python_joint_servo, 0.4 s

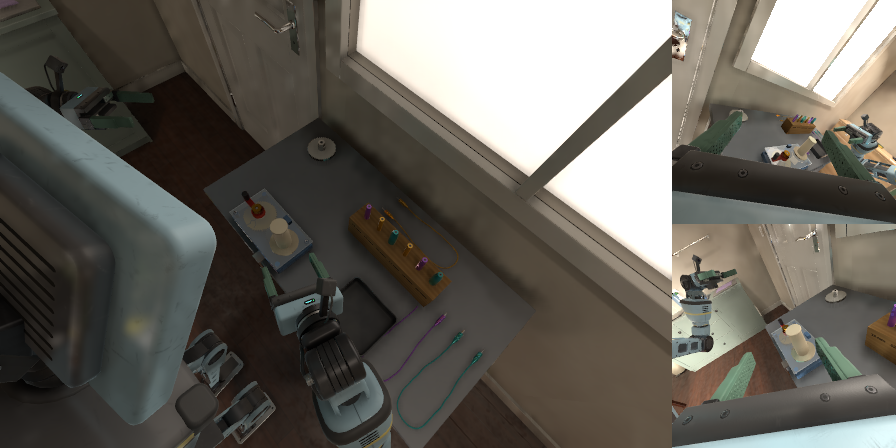R joints 69 30 -18 139 -105 76 12, 425 -63 1009, 32 87 -38, 90 -40 -17, 83. L joints 33 46 50 118 -68 75 -11, 430 428 1074, 72 -69 -7, -64 -70 32, 110. Torso joints 327. Base. Camera 345 -248 1574, 33 29 -90, 69 -73 2
right.servo_j([1.209, 0.528, -0.323, 2.421, -1.833, 1.332, 0.215])
right.gripper.move(0.083)
left.servo_j([0.578, 0.811, 0.869, 2.066, -1.182, 1.305, -0.185])
left.gripper.move(0.110)
torso.move(0.327)
base.move(0.000, 0.000, 0.000)

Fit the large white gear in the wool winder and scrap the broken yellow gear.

right.servo_j([1.559, 0.323, -0.760, 2.240, -2.152, 1.702, 0.506])
right.gripper.move(0.069)
left.servo_j([0.577, 0.809, 0.869, 2.068, -1.182, 1.305, -0.186])
